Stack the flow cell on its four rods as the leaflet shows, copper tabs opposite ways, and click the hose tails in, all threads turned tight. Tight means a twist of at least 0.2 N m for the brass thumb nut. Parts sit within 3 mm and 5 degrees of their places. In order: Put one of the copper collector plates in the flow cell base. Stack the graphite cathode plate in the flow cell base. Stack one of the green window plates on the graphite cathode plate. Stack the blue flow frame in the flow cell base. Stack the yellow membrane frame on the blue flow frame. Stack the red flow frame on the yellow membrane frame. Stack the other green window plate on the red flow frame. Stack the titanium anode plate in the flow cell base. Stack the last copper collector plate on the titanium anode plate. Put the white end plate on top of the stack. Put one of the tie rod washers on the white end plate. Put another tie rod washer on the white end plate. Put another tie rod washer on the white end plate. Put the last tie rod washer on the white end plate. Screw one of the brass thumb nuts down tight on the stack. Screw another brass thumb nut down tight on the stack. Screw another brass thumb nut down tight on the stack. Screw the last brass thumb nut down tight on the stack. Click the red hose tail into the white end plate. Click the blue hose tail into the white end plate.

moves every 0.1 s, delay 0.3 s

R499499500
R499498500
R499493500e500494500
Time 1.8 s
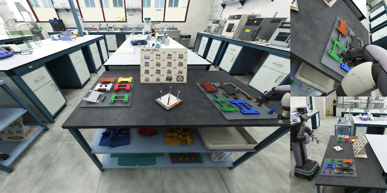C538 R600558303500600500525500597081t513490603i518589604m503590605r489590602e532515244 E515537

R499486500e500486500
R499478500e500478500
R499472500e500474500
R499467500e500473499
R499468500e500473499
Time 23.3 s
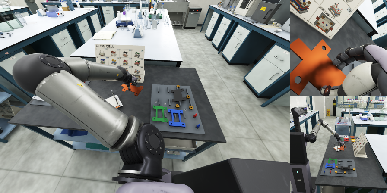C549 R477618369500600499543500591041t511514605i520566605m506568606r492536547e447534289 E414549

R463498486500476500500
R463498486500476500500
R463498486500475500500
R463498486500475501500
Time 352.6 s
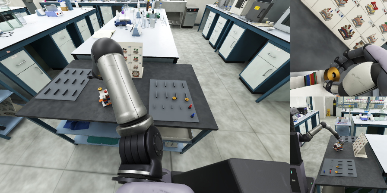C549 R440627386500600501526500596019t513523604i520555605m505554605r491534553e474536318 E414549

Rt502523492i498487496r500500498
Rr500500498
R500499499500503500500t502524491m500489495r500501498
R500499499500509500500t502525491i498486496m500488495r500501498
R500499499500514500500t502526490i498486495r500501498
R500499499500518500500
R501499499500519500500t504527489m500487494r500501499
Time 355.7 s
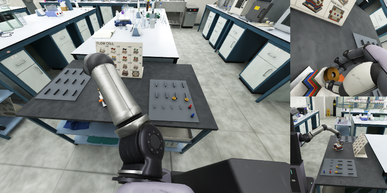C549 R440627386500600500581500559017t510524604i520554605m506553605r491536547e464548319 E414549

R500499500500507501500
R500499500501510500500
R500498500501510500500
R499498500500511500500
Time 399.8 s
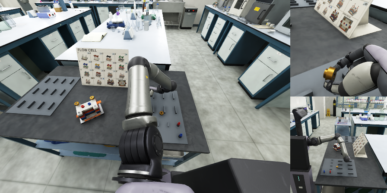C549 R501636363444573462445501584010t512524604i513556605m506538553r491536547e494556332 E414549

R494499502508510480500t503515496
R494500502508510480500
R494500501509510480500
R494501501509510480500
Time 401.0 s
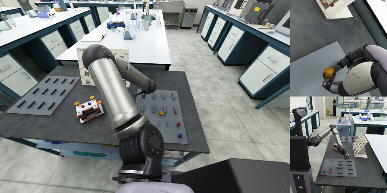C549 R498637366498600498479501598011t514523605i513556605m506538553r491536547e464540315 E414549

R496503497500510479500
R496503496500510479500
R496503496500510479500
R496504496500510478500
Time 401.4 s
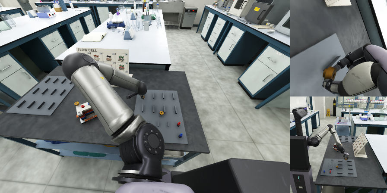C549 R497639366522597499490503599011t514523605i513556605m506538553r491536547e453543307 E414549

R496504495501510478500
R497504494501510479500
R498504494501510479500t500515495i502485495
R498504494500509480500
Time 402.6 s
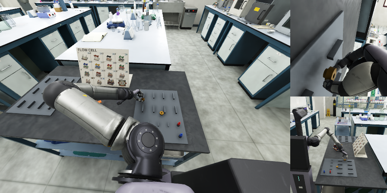C549 R496641362569571487519500598011t513523604i513556605m506538553r491536547e438558296 E414549

R502499499
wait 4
R500501499
R499503500
R499505500
R500506500
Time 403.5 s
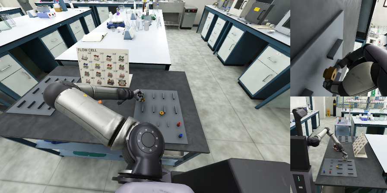C549 R497641362569571487519500598011t513523604i513556605m506538553r491536547e439558296 E414549

R500506499
R500505499
R500505499
R500504499
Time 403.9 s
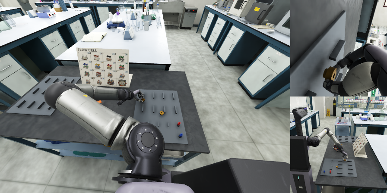C549 R497643362569571487519500598011t513523604i513556605m506538553r491536547e438559296 E414549

R500504499
R500504499
hold
R500499499
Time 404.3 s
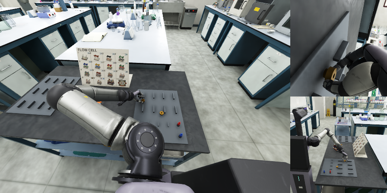C549 R497645362569571487519500598011t513523604i513556605m506538553r491536547e438561297 E414549

hold
hold
hold
hold
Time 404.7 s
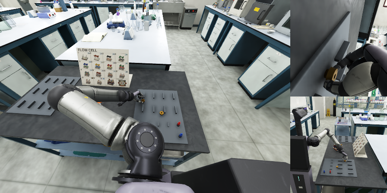C549 R497645362569571487519500598011t512524604i513556605m506538553r491536547e438562297 E414549

hold
Rt502511497i501489497
Rt500503499i500497499
Rt500499500i500501500
Rt500498500i501502500
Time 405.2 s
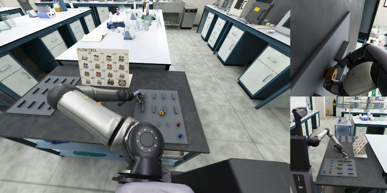C549 R497645362569571487519500598011t513523604i513556605m506538553r491536547e438561297 E414549

Rt500497500i501503500
Rt500495500i500504500
Rt500491500i500509500m500499504r500499504
Ri499507500m500500505
Rm500500506r500500505
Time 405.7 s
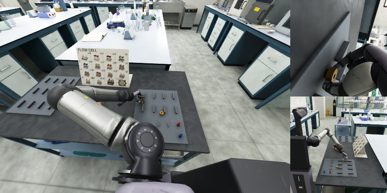C549 R496645362569571487519500598015t513521604i513559605m506538553r491536547e438561297 E414549

Rm500500505r500499505
Ri500503500m500500504
Rm500500503
Ri500504500r500500501
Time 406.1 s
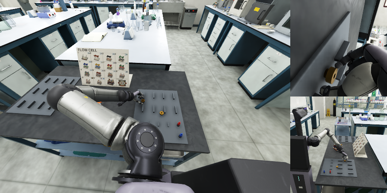C549 R497645362569571487519500598026t513513604i513565605m506537558r491535552e438561297 E414549

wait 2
R501488500i500504500
R501478500500500501500i500505501
R501474499501500506500i500503500
R502477498502500512500i500499500
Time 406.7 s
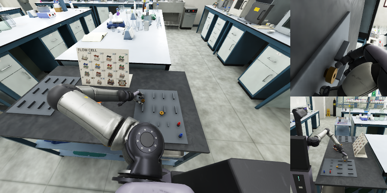C549 R497645362569571487519500598026t513513604i513565605m506537562r491534555e438561297 E414549

R502483498503500517500i500497500
R503487498504500520500
R503488499504500522500
R504489498505500523500
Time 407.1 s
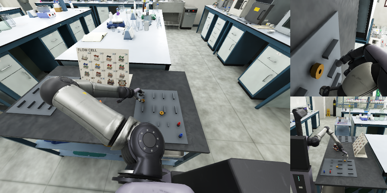C549 R497638362563576488519500598028t513512604i513568605m506537562r491534555e440554296 E414549

R504489498505500523500
R504489498505500523500
R503489499504500523500
R504490499504500523500
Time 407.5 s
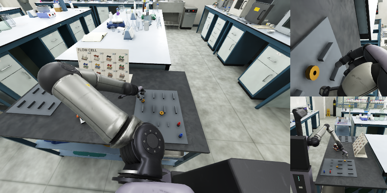C549 R497635362542590492519500598027t513512604i513567606m506537562r491534555e445543297 E414549

R504490499504500523500
R504491498504500521500e536479512
R502494498503500515500
hold
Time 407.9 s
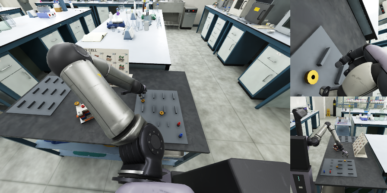C549 R497632362517599497518500598027t513512604i513567606m506537562r491534555e456533301 E414549

hold
hold
R500499499
hold
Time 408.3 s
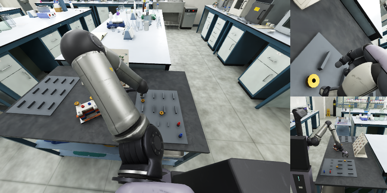C549 R497630362500600500518500598027t513512604i513567606m506537562r491534555e465528304 E414549

Rt500499500i500501500m500499501
Rt500495501i501507501m499500510
Rt500487501i504515501m498510529
Rt500481500i505517500m499535540
Rt500482498i505516497m500547533
Ri504509498m501543516
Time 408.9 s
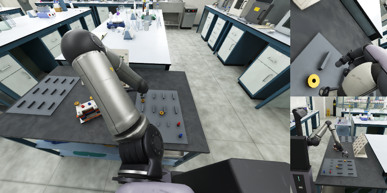C549 R497630362500600500518500598031t513510605i513570606m505536567r491534555e465527304 E414549

Rm501526503
hold
Rm501505500
hold
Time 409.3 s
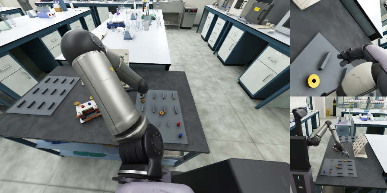C549 R497630362500600500518500598081t512491604i519587605m505582606r491534555e465527304 E414549

R500499500500501500500t500505501i500496501m500498500
R507499508500505500500t500515501i500486501m500489499
R516499519500510500500t500516501i500486501m500488500
R524499529500515500500t500513500i500488500m500489500
R528499534500519500500t500512500i500490500m500488500
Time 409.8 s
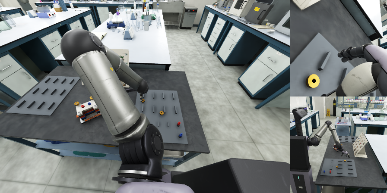C549 R497630362500600500519500598081t513490603i520588604m505589606r491534555e465527304 E414549

R528499533501521500500t500507500i500489500m500488500
R526499531501522500500t500508500i500494500m500488500
R524499529501522500500i500495500m500495500
R524499529500522500500t500501500i500499500m500499500
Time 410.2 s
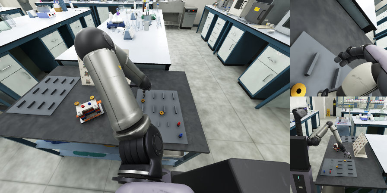C549 R504630370500600499533501594054t513507604i520572605m505575605r491534555e472528310 E414549

R526499531500521499500t500505499i500496499m500498499
R528499534500521499500t500499500i500499500m500499500
R526499533501518499500t500506499i500496499m500496499
R523499528501515500500t500500501i501500500m500500501
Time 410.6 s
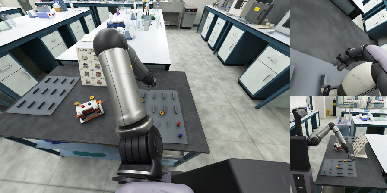C549 R512630381500600500556500583038t513514604i520565606m505566605r491534555e479530316 E414549

R515499518501510500500m500499500
R508499509
Rt500499500
hold
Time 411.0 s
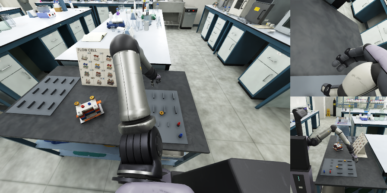C549 R521630392500600500572500569032t513518604i520562605m505563605r491534555e486536322 E414549

Ri499500500
hold
B501502500
B507510500
B515521500
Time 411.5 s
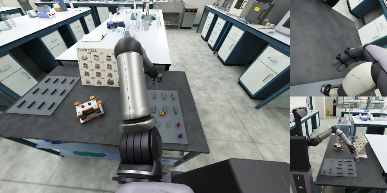C549 R523630394500600500576500566035t512516605i520563605m505563605r491534555e488537323 E414549

B523533499
B529542499
B532547499
B532547499
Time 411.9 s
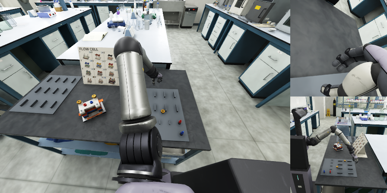C550 R523630393500600500575500566035t512516605i520563605m505563605r491534555e488537324 E414549

B530543499
B526537499
B519527500
B510515500
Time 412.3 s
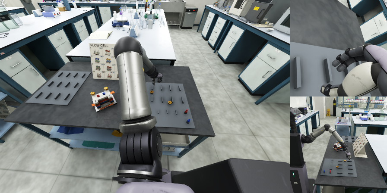C549 R523629394500600500575500566035t512516605i519563605m505563605r491534555e490537326 E414549

R502500501
hold
hold
hold
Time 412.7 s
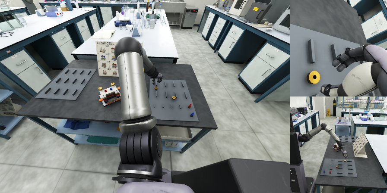C549 R524629395500600500575499566035t512516605i519563605m505563605r491534555e489538325 E414549

hold
hold
hold
R500513501
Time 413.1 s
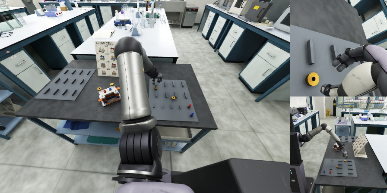C549 R523630394500600500575500566035t512516605i519563605m505563605r491534555e488537323 E414549

R499526502
R499533503
R499532503
R500527501
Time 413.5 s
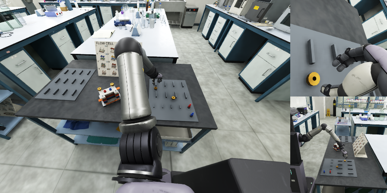C549 R523632394500600500575500566035t512516605i519563605m505563605r491534555e488538324 E414549

R500523499
R500515499
hold
hold
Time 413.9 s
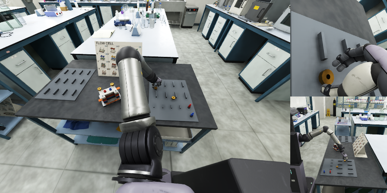C549 R523642395500600500575500566035t512516605i519563605m505563605r491534555e486546328 E414549

hold
hold
Rt500505500i500496500m500495500
hold
Rt500505500
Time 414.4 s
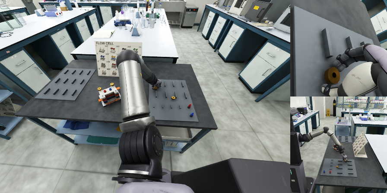C549 R523645395500600500575500566035t512516605i519563605m505563605r491534555e486549329 E414549

Rt500505500i500496500m500495500
Rt500505500i500496500m500495500
Rt500505500
Rt500501500i500501500m500499500
Rt500506498i500499500m500498499
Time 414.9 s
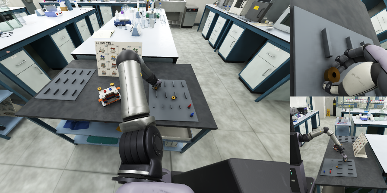C549 R523645395500600500575500566024t513521605i520558605m505557605r491534555e486549329 E414549

Rt501512497i500496499m500495498r500500497
Rt501515495i499493498m500493497
Rt501513496
Rt501514496i499493498m500491497r500500498
Rr500500498
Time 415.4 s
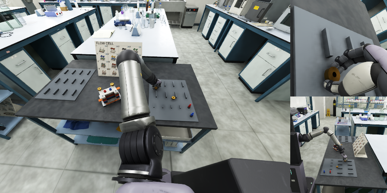C549 R523645395500600500575500566021t513524604i520557605m505556605r491534554e486549329 E414549

Rr500500498
Rm499492497r500500498
hold
Ri499494499r500501498
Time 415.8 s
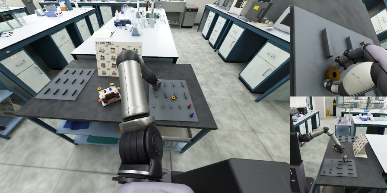C549 R523645395500600500575500566020t513524604i520556605m506556605r491534551e486549329 E414549

hold
R499499499
Rr500501498
R498499499
hold
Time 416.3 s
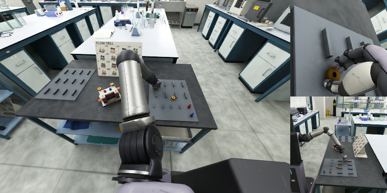C549 R523645395500600500575500566020t513524604i520556605m505556605r491535549e486549329 E414549

hold
hold
R498489499
R495480498
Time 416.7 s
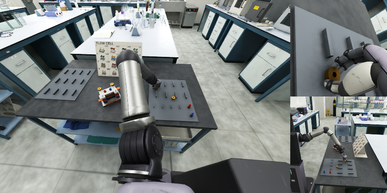C549 R523645395500600500575500566020t513524604i520556605m505556605r491536547e486549329 E414549

R483473493500501500500
R470473487500503500500
R456473482500505500500
R447473478500506500500e467477475
